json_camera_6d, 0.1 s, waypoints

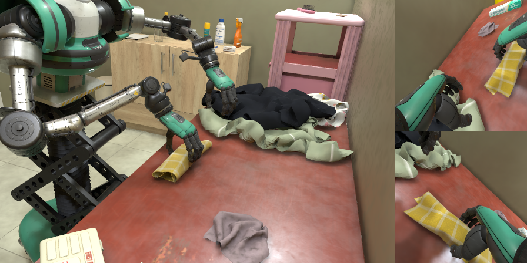R -45 65 954, -6 91 42, 96 16 -22, 60, tips 15 10 124, 21 85 125, 4 86 125, -12 83 122, -27 84 109. L 67 -81 1095, -6 90 42, -67 -35 65, 60, tips 15 -9 124, 21 -84 125, 4 -85 125, -13 -85 122, -27 -87 109. Base. Camera 1234, 5 -91 -42
{"right": {"position": [-0.045, 0.065, 0.954], "rotation": [0.271, -0.390, 0.880, 0.961, 0.165, -0.223], "gripper": 0.060, "thumb": [0.015, 0.010, 0.124], "index": [0.021, 0.085, 0.125], "middle": [0.004, 0.086, 0.125], "ring": [-0.012, 0.083, 0.122], "little": [-0.027, 0.084, 0.109]}, "left": {"position": [0.067, -0.081, 1.095], "rotation": [-0.736, 0.250, -0.629, -0.675, -0.347, 0.651], "gripper": 0.060, "thumb": [0.015, -0.009, 0.124], "index": [0.021, -0.084, 0.125], "middle": [0.004, -0.085, 0.125], "ring": [-0.013, -0.085, 0.122], "little": [-0.027, -0.087, 0.109]}, "base": [0.000, 0.000, 0.000]}

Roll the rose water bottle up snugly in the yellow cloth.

{"right": {"position": [-0.045, 0.064, 0.953], "rotation": [0.270, -0.383, 0.883, 0.962, 0.152, -0.229], "gripper": 0.048, "thumb": [0.015, 0.015, 0.124], "index": [0.021, 0.078, 0.125], "middle": [0.004, 0.079, 0.125], "ring": [-0.012, 0.078, 0.122], "little": [-0.027, 0.079, 0.109]}, "left": {"position": [0.067, -0.081, 1.095], "rotation": [-0.736, 0.250, -0.629, -0.675, -0.347, 0.651], "gripper": 0.060, "thumb": [0.015, -0.010, 0.124], "index": [0.021, -0.084, 0.125], "middle": [0.004, -0.085, 0.125], "ring": [-0.013, -0.084, 0.122], "little": [-0.027, -0.086, 0.110]}, "base": [0.000, 0.000, 0.000]}
